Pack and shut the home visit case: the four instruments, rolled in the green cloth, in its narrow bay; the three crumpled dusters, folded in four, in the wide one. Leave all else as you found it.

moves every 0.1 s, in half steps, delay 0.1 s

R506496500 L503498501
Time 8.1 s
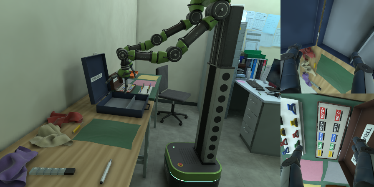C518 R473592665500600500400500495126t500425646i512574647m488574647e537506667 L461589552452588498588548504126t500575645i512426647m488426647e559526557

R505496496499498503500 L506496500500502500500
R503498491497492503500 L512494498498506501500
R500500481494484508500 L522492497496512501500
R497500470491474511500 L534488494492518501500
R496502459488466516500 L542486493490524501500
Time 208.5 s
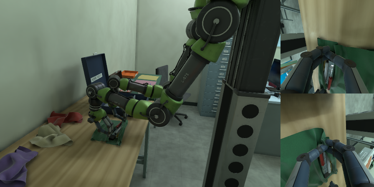C518 R480622497553583482579444474000t500493644i512504646m488502646e550577506 L465622451553583482421556526000t500501642i512499645m488500645e526573417

Lm500496502
R500500500 Li500497501
Lt500505502
Lm500496502
Lm500495501
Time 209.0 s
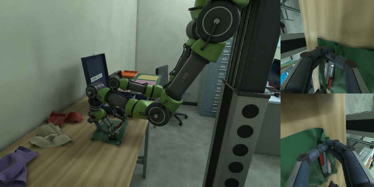C518 R480622497553583482579444474000t500493644i512504646m488502646e550577506 L465622451554582482422557526000t500503642i512498645m488499645e526573418

hold
Lt500505501i500496501
Lm500495502
Lt500506501m500495502
Lt500506502m500494503
hold
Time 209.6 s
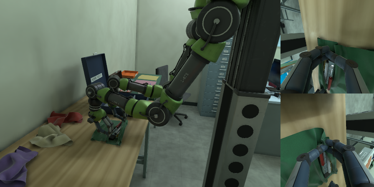C518 R479622497553583482579444474000t500493644i512504646m488502646e550577506 L465622451554582482422557526000t500504641i512496646m488498645e526573418

Lt500495498i500504498m500504498
Lt500483491i500514493m500514492
Lt500504502i500499501m500499500
Lt500507504m500496502
hold
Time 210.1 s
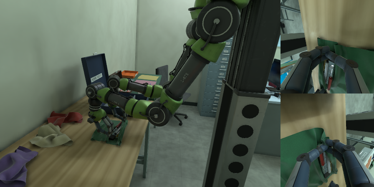C518 R480622497553583482579444474000t500493644i512504646m488502646e550577506 L465622451554582482422557526000t500505642i512497645m488497645e526573418

Lt500503502m500498501
Lt500505501i500491501m500492501
R504498499501500502500 L501496497501500502500t500512500i500484500m500484500
R508498498501500504500 L501496497502500506500t500514500i500483500m500483500
R514498498503500510500 L501492497503498510500
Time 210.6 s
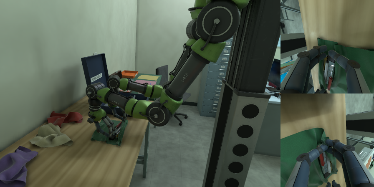C518 R480622497553583482579444474000t500493644i512504646m488502646e550577506 L465622451554583482422557526009t500514645i512489647m488488647e526573418

R518496498505500515500 L501490497504496511500m500494500
R525496498507500521500 L502486499507494515500
R529496497508500525500 L501484497508492518500t500500501m500500499
R532498496508500527500 L503484497509490520500m500501500
R532500496510500526500 L501482497507490521500
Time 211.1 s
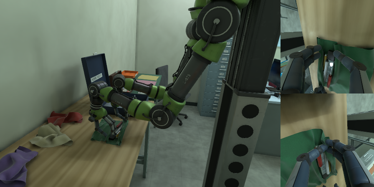C518 R483622497542590486585456472000t500493644i512504646m488502646e561580506 L464620451546588487416547525031t500525645i512477647m488477647e531575415

R532502496510500526500 L503482497507492521500t500499500i500501500
R530506497508500527500 L501482497507492521500
R530508497508500525500 L501484497507492521500
R530510497508500525500 L501484497507492521500
R530512495508500525500 L499484498507494521500
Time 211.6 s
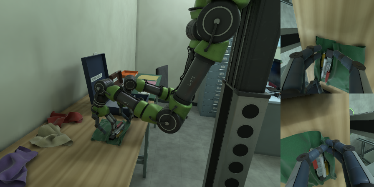C518 R488623496527596491591472469000t500493644i512504646m488502646e574582507 L464617451534594494409535522030t500524646i512477647m488477647e537578412

R528512495508500525500 L499484498505494522500
R526514496507500523500 L499484498504494520500
R524516497507500523500 L499484498504494520500
R520518498507500521500 L501484497506494519500
R518518498506500519500 L499484498505494517500
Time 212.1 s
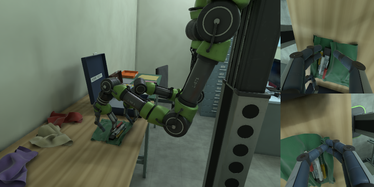C518 R493626496510599497594489468000t500493644i512504646m488502646e587582509 L463615450521598498404521519029t500524646i512477647m488477647e543579409

R515514500504500513500 L502488499504496513500
R512508498503500510500 L500492500503498510500
hold
R504502499
hold
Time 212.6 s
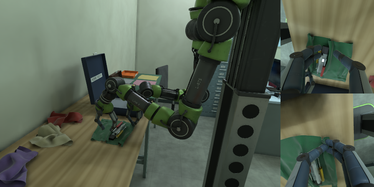C518 R495628495501600500595499468000t500493644i512504646m488502646e595581511 L463613450512599502402511517029t500524646i512477647m488477647e547580407

hold
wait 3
Rt500522486i500483490m500483490 L502498499
Rt500504496i500500497m500500497
Rt500487501i500515501m500517501
Rt500482502i500519501m500519501
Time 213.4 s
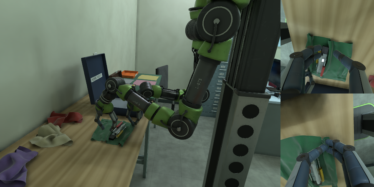C518 R495629495501600500595499468000t500493644i512504645m488503645e595581511 L463613450512599502402511517029t500524646i512477647m488477647e547580407

Rt500480503i500520502m500522502
Rt500490502i500511501m500511501
Rt500497500i500504500m500504500
hold
Ri500499500
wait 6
R502496499
R502490499
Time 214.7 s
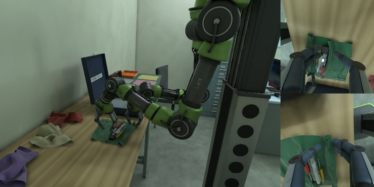C518 R495629495501600500595499468030t500476645i512523647m488523646e595581511 L463613450512599502402511517029t500524646i512477647m488477647e547580407

R502482499
R502474499
R498468501
R494464500
R484464501499498498500
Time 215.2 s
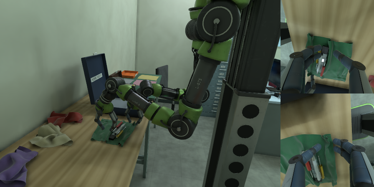C518 R495625495501600500595499468030t500476645i512523647m488523646e595581511 L463613450512599502402511517029t500524646i512477647m488477647e547580407

R473464502497496497500
R459466504496494495500
R451468505496494493500
R445468505495492491500
R443470506495492491500
